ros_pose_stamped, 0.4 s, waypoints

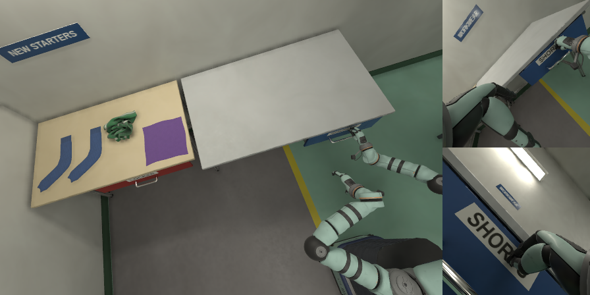R 855 -52 734, 83 3 -55, 55 2 83, 0, tips 12 40 102, 18 38 104, 5 41 104. L 563 202 883, 7 1 -100, -99 -14 -7, 81, tips 12 10 103, 18 -88 105, 3 -90 105. Base. Camera 456 680 1986, 39 3 -92, -25 -96 -14
right_pose: {position: {x: 0.8546, y: -0.0517, z: 0.7341}, orientation: {x: 0.612, y: 0.635, z: 0.339, w: 0.328}}
right_gripper: {position: 0.0000}
right_thumb: {thumb_x: 0.0118, thumb_y: 0.0402, thumb_z: 0.1021}
right_index: {index_x: 0.0181, index_y: 0.0385, index_z: 0.1042}
right_middle: {middle_x: 0.0055, middle_y: 0.0413, middle_z: 0.1040}
left_pose: {position: {x: 0.5633, y: 0.2023, z: 0.8828}, orientation: {x: -0.754, y: 0.656, z: -0.023, w: 0.027}}
left_gripper: {position: 0.0806}
left_thumb: {thumb_x: 0.0123, thumb_y: 0.0102, thumb_z: 0.1033}
left_index: {index_x: 0.0179, index_y: -0.0875, index_z: 0.1048}
left_middle: {middle_x: 0.0034, middle_y: -0.0896, middle_z: 0.1054}
base: {forward: 0.0000, left: 0.0000, turn_left: 0.000}

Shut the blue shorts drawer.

right_pose: {position: {x: 0.8625, y: -0.0514, z: 0.7337}, orientation: {x: 0.612, y: 0.635, z: 0.339, w: 0.327}}
right_thumb: {thumb_x: 0.0165, thumb_y: 0.0627, thumb_z: 0.0890}
right_index: {index_x: 0.0151, index_y: 0.0225, index_z: 0.0952}
right_middle: {middle_x: 0.0046, middle_y: 0.0345, middle_z: 0.0995}
left_pose: {position: {x: 0.5632, y: 0.2023, z: 0.8829}, orientation: {x: -0.754, y: 0.656, z: -0.023, w: 0.027}}
left_thumb: {thumb_x: 0.0124, thumb_y: 0.0105, thumb_z: 0.1036}
left_index: {index_x: 0.0179, index_y: -0.0893, index_z: 0.1046}
left_middle: {middle_x: 0.0034, middle_y: -0.0892, middle_z: 0.1052}
